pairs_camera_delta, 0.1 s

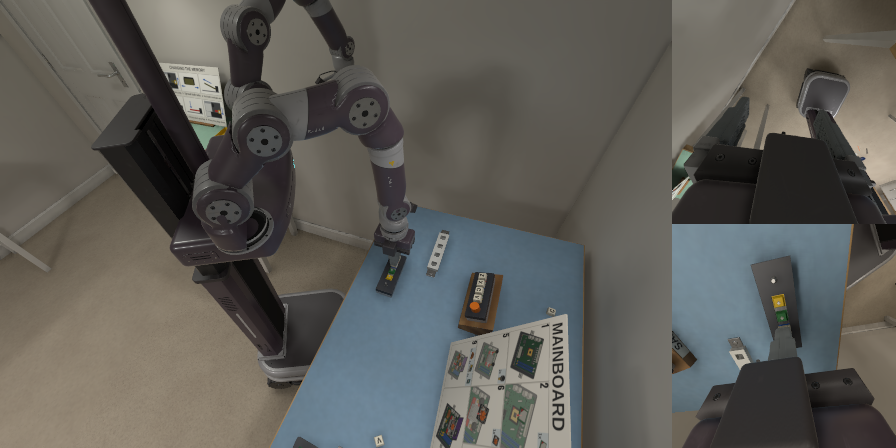R 165 99 895, 15 65 74, -89 -24 39, 0. L 48 -406 1158, 13 66 74, 5 74 -67, 94. Base. Camera 805, -13 -66 -74

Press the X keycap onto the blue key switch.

R: position x=+0 y=+1 z=+3 rotation rx=+0.1 ry=+0.0 rz=+0.0 grip=+1 | L: position x=+0 y=+0 z=+0 rotation rx=+0.1 ry=+0.0 rz=+0.0 | base forward=+0 left=+0 turn_left=+0.0
